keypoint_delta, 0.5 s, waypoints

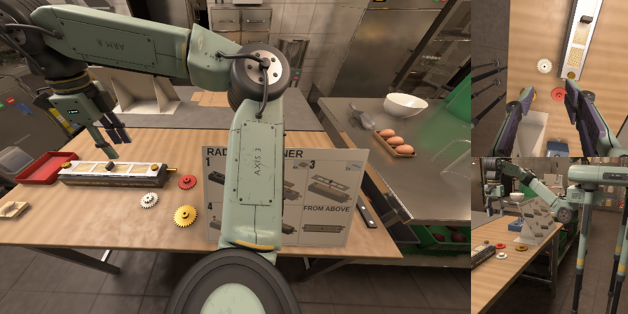R -316 273 314, 0 100 0, -14 0 99, 50. Base. Camera 530, 0 71 70, 100 0 0

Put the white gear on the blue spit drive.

R501684478494500500502500501 B500500500
